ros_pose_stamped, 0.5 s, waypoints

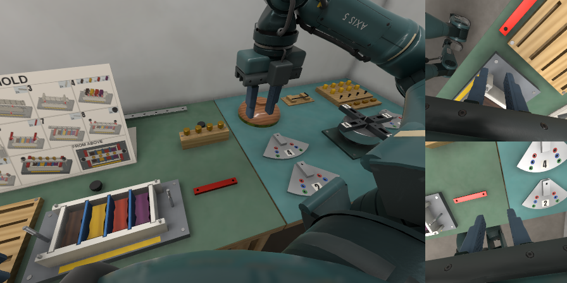R 328 -309 239, 0 -1 -100, -27 -96 1, 36. L 354 221 100, 0 -2 -100, 97 23 -1, 27. Base. Camera 99 -44 465, 61 -39 -69, -53 -85 0
right_pose: {position: {x: 0.3277, y: -0.3094, z: 0.2387}, orientation: {x: 0.991, y: -0.134, z: -0.001, w: 0.004}}
right_gripper: {position: 0.0358}
left_pose: {position: {x: 0.3539, y: 0.2214, z: 0.1002}, orientation: {x: 0.620, y: 0.784, z: -0.009, w: 0.007}}
left_gripper: {position: 0.0267}
base: {forward: 0.0000, left: 0.0000, turn_left: 0.000}

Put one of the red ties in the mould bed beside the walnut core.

right_pose: {position: {x: 0.3276, y: -0.3094, z: 0.2383}, orientation: {x: 0.991, y: -0.134, z: -0.001, w: 0.005}}
left_pose: {position: {x: 0.3494, y: 0.3153, z: 0.0693}, orientation: {x: 0.790, y: 0.614, z: -0.003, w: 0.007}}
base: {forward: 0.0001, left: -0.0004, turn_left: 0.000}
